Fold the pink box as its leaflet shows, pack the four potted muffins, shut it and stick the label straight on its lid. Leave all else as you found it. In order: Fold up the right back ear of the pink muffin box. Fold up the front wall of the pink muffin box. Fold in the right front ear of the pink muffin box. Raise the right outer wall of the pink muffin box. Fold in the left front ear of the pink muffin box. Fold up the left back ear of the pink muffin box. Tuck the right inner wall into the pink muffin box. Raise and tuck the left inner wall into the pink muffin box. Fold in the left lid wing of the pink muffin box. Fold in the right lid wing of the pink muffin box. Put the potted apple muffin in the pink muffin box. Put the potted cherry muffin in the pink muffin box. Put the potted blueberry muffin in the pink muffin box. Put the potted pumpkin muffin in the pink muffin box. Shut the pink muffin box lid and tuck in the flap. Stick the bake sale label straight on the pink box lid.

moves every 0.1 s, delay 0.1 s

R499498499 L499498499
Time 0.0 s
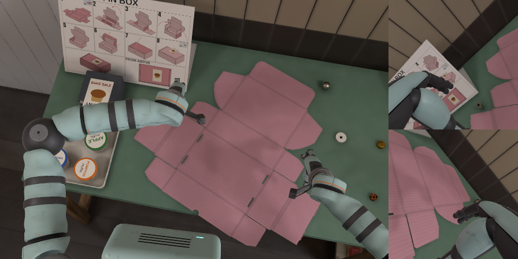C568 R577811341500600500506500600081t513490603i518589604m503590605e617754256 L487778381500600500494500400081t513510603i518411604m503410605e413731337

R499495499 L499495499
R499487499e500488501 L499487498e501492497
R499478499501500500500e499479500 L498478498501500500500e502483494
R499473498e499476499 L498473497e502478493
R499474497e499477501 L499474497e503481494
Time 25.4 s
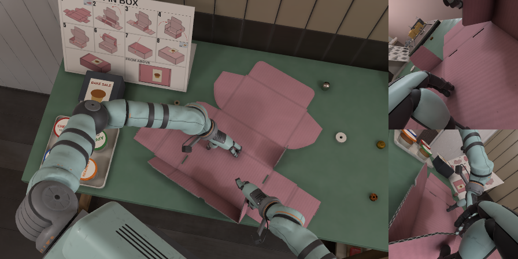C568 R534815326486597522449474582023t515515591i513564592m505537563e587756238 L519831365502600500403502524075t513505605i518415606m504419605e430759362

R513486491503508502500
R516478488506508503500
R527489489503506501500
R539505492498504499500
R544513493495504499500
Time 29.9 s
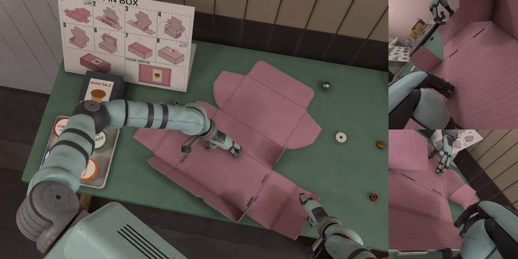C568 R577821316494598518469481593024t511514590i513564592m505537563e594724244 L519831365502600500403502524077t511507604i518415606m503420604e430760362

R482472508501497501500t505502500e501486495 L496512499
R476471513501497501500t505502500e502495490
R473471515501497501500e502510483
R473471515501497501500t504502500e502518482 Le502505497
R472475515501497501500e500518491
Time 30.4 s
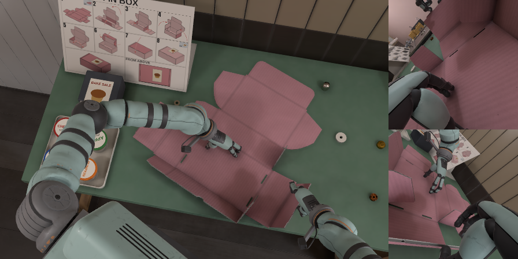C568 R565806322492598519464479591023t515515590i513564592m505537563e595725237 L519831365502600500403502524077t511507604i518415606m504420604e430759363

R471480517502498501500e498515503
R469485518502498500500 L496511499
R469486519501497500500t500501500
R470490518501497501500
R470496516502497501500
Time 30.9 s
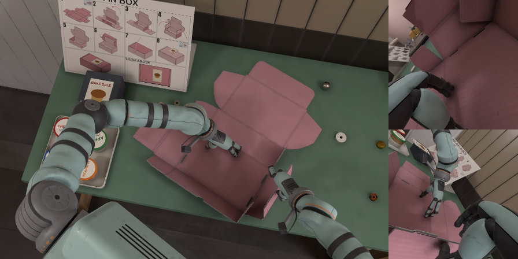C568 R551797330491597521460477589022t516516590i513564592m505537563e594731241 L519831365502600500403502524077t511507604i518415606m504420604e430759363

R471500514502496501500t499500500
R472501514502496501500 L497512499
R471507516501497501500t498500500
R471517518
R476524517
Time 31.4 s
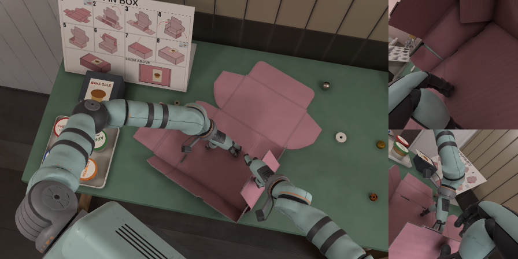C568 R533799339488597522454474585022t514516590i513564592m505537563e588743254 L519831365502600500403502524077t511507604i518415606m504420604e430759363

R483526513t499499500
R494511504
R506487496
R516478490
R523484485t500499500
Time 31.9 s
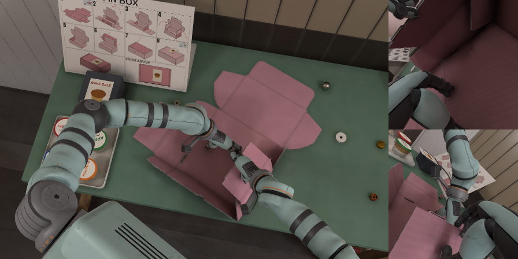C568 R529804342488597523454474585023t513515590i513564592m505537563e586747256 L519831365502600500403502524077t512507604i518415606m504420604e430759363

R526489483
R527490483
R519485488497497498500
R507477496493494496500
R500480500493494496500e498457517
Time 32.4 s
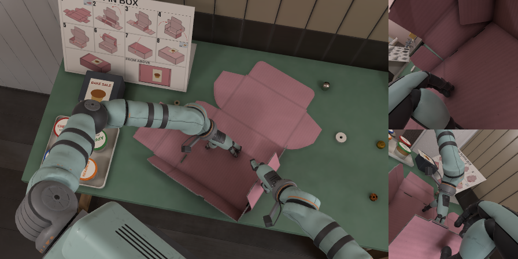C568 R542795333489597520451477584024t513514590i513564592m505537562e593727249 L519831365502600500403502524077t511507604i518415606m504420604e430759363

R499490501e498478509
Re499495503
R500499501
hold
R497500504498499499500t499496501i499505500 Lt501499501
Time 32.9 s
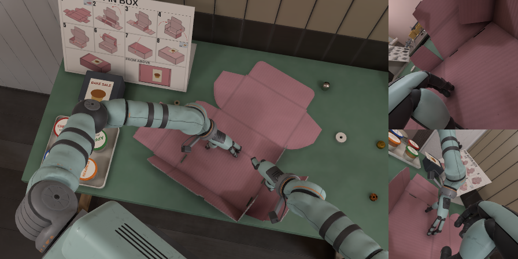C568 R542791333491598515448482583024t513514590i513564592m505537563e592721251 L519831365502600500403502524077t512507604i518415606m504420604e430759363

R491502509495498497500t500490505i500510505 Lt501500500i500499499m500493501
R487503514492497495500t500490506i500511506 L495508500t501502500i500497499m500491501
R486503516491496494500 L493498501500499501500t501503499i500496499
R488502513493497495500t500496503i500503502 L491483502500498501500t501505499m500490501
R492500505t500498502 L489464503499497500500t501506498m500493500
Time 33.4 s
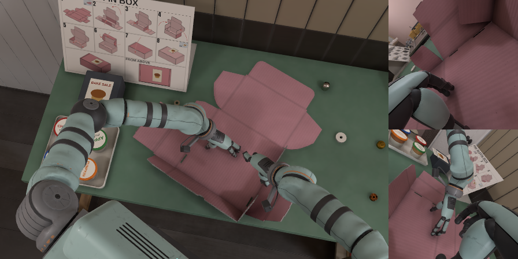C568 R537793339498600503442496582040t513504596i513576598m505537563e587719264 L517830365502600500403502523081t512508604i518413605m504413605e427757364

L485452502500495500500t501502500m500498500
L479452497500492499500
R500499497500500500500 L474462493500488497500t500499500m500501500
L469478488500485496500
L466491484500484496500
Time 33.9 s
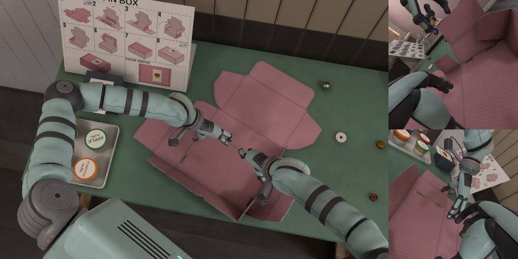C568 R536793339499600502442498581041t513503598i513576598m505537563e587718265 L507809365505600501400505507081t513510603i518411604m504410605e409744368

R499499500 L465496482501483495500
L465498481501483495500
L466499480501483495500
L466500480501483495500
L466500481502483495500
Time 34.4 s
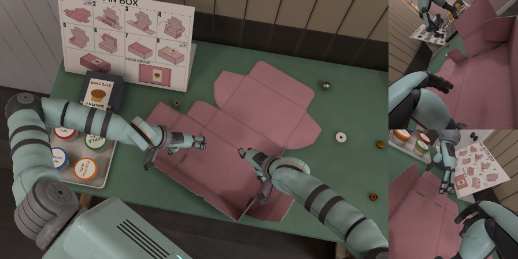C568 R536793340499600501442498581041t513503598i513576598m505537563e587718265 L488807355514599506404515475081t513511603i518411604m504410605e386752357

L466499481502483494500
L466499481501483495500
L469500482501484496500
L478500484501488496500e475523458
L485500490501492497500e478538441
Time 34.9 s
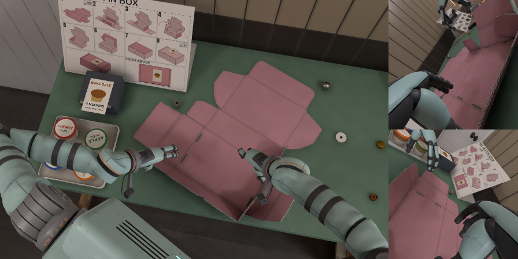C568 R536793339499600501442498581041t513503598i513576598m505537563e586718265 L472807347520597513417523450081t513511603i518411604m504410605e371757343

L490500497e488528456
Le497510484
hold
hold
L500499499
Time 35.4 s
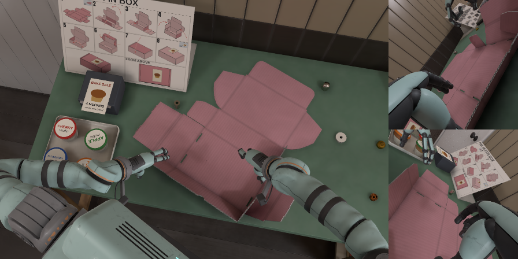C568 R536793339499600501442498582041t513503598i513576598m505537563e586718265 L467807345521597515421526444081t513511603i518411604m504410605e365767326

L500499498500499500500
R499498497
L500499497
R500499498
hold
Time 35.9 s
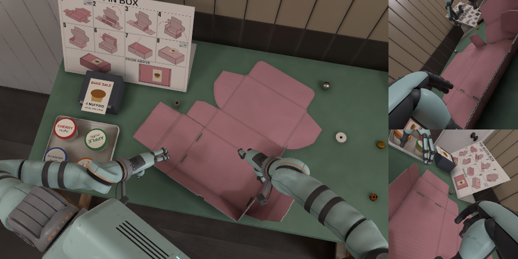C568 R536793339499600501442498582041t513503598i513576598m505537563e587718265 L467807344521597515422526444081t513511603i518411604m504410605e365768326

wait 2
Ri500501502m500500501
Rt500497503i501504504m499501511
Rt501492506i503509506m499509528
Rt500489505i504509505m498535539
Rt502490503i504506503m499547531
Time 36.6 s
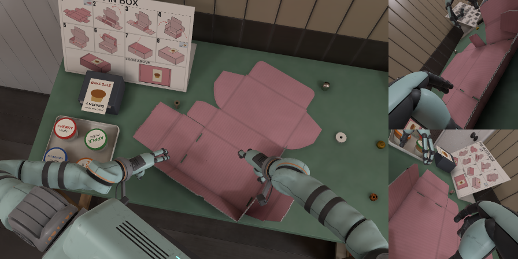C568 R536793339499600501442498582057t513496603i515585604m504544589e587718265 L467807344521597515422526444081t513511603i518411604m504410605e365768326

Rt500495501i503503501m499543516
Rt499497500i501502500m500524503
Rt499499500m500512500
hold
Lm500502500
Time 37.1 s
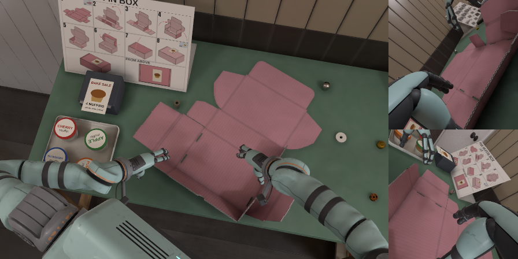C568 R536793339499600501442498582081t513489603i518589604m503589605e587718265 L467807344521597515422526444081t513511603i518411604m504410605e365768326

Li499500500m499515499
Li497500500m500540488
Li496500499m501547471
Lm502537461
Li498500500m502517468
Lm501505483
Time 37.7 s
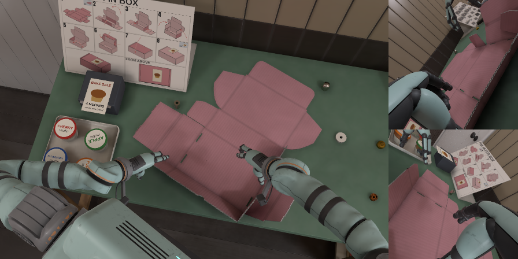C568 R536793339499600501442498582081t513489603i518589604m503590605e587718265 L467807344521597515422526444061t513510603i514414605m505461573e365768326

Lm500501494
hold
R496502501500499500500t500501500i500499500 Lt500491500i499506501
R490509505500498500500t500511503i500493502m500496501 Lt500487496i499512496
R483518511500497500500t500502501i500499501m500498500 Lt500483489i500511494
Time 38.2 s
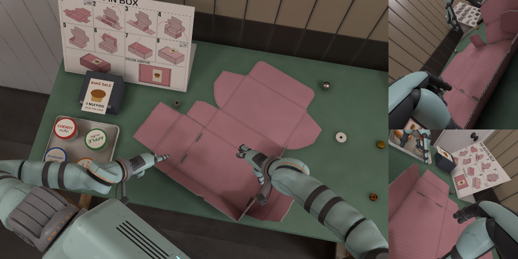C568 R535794340499600501441498581081t513490603i518588605m503590605e585720267 L467807344521597515422526444055t513506603i513415605m505463563e365768326

R476525516500496500500t500502501i500499501m500496500 Lt500486488i500511488
R475530516500496500500 Lt500488490i500510489
R480533513501496500500t500499500 Lt500494496i501511493
R486535508 Lt500498498i500503497
R492534503501499500500 Lt500497499i500503499
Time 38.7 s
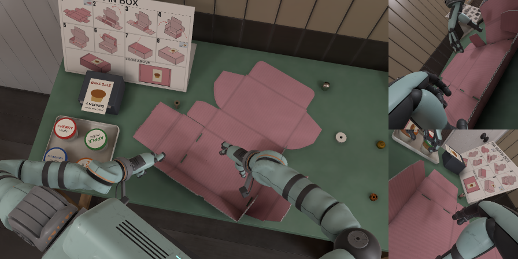C568 R524809347499600501436499577080t513493604i518585605m503586605e578731277 L467808344521597515422526443027t513488591i513433592m505463563e365768326

R498533500 Lt500497499i500502499m500500499
R500533499 Lt501490498i502509497m500500497
R500529499 Lt500499500i500502500m500500499
R500522499 Lt501493499i501508498m500500499
R500513499 Lt500504501i499496502m500500501
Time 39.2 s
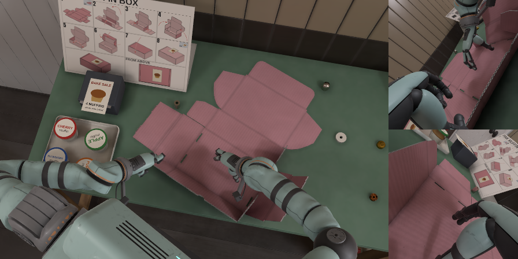C568 R522829349498600501435498576080t513493604i518586605m503585605e571747279 L467807344521597515422526444018t513482590i514439590m505463561e365768326

R500504499
hold
Li500498500
hold
Rt500501500
hold
L501498500
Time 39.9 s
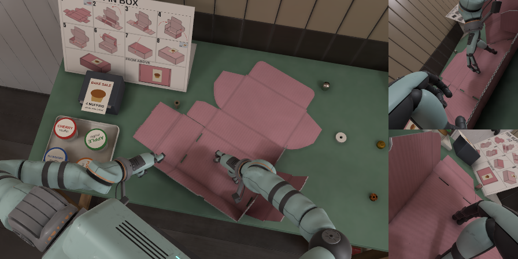C568 R522831349499600501435498576080t513493604i518586605m503586605e571748279 L467807344521597515422526444023t514485590i514436591m505463562e365768326

hold
hold
hold
R500501499
R500503499t501500500
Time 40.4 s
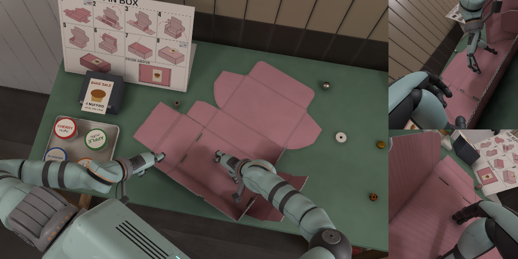C568 R522831349499600501435498576080t513493604i518586605m504586605e571748279 L468807345521597515422526444023t514485590i514436591m505463562e366768326

R500504498t500501500m500501500
R500504498
hold
hold
R500505499 L504515507500502500500
R500507498 L507531514500504500500
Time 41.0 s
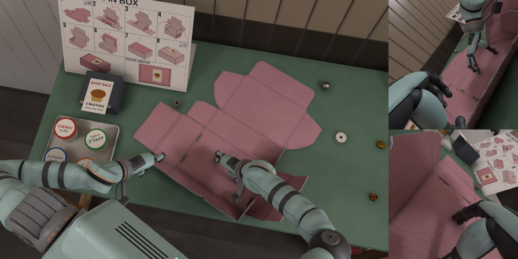C568 R522831349498600502435497576081t513492604i518586605m504585605e571749279 L468808345521597515421526444023t514485590i514436591m505463562e366769326

R500509498t499503501 L508536517500505500500
R501510498 L509533518500506500500
R501511498 L510515518500510500500
Rt499504501m500502502 L512496519500515500500
Rt499505501m500503502 L514490519500517500500
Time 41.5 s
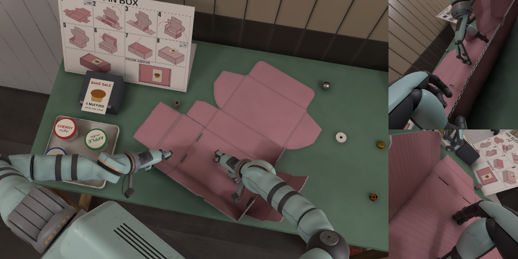C568 R522832349499600502436497576081t513491604i518585605m504584604e570749279 L472823353523597512415526454023t514485590i514436591m505463562e371769332

L516491518500516501500
Rt499506501 L518493515500516501500
L520494513499516500500
Rt499507502m499504502 L523494509499516500500
L526494504500516500500
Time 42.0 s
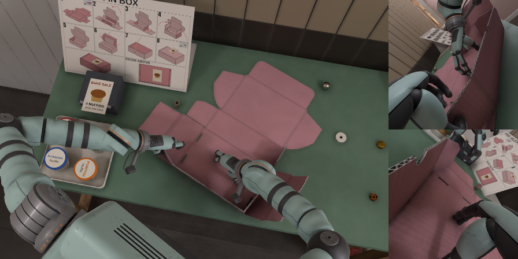C568 R522831349498600503436497576081t513491603i518585605m504585605e570749279 L481820361526597505405526482024t514486591i514436591m505463562e381754353

L527494498500516500500t500499500
Rt499508502 L526495493499516500500
Rm499505501 L522494487499515501500t499498499
L518494481500514501500
Rt498508501 L513496476500515500500
